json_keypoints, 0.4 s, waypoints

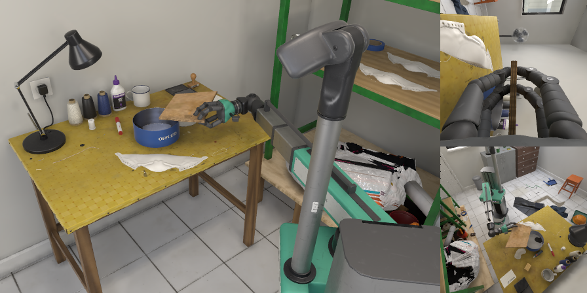R 577 546 153, -56 83 -5, -4 3 100, 2, tips 18 -8 145, 18 10 146, -18 8 146, -18 -10 146. Camera -809 331 972, 82 8 -56, 11 -99 2
{"arm": {"points": [643.6, 446.3, 158.5, 577.1, 545.3, 141.7, 576.1, 545.9, 163.9], "thumb": [18.4, -8.4, 145.2], "index": [18.4, 9.9, 145.9], "middle": [-18.4, 8.2, 146.4], "ring": [-18.4, -10.1, 146.1]}}

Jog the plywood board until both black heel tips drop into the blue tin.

{"arm": {"points": [657.3, 369.4, 158.8, 597.1, 472.7, 145.0, 596.0, 472.8, 164.9], "thumb": [18.3, 13.6, 133.1], "index": [19.4, -29.1, 118.4], "middle": [-17.4, -19.0, 132.1], "ring": [-18.4, 33.5, 110.4]}}
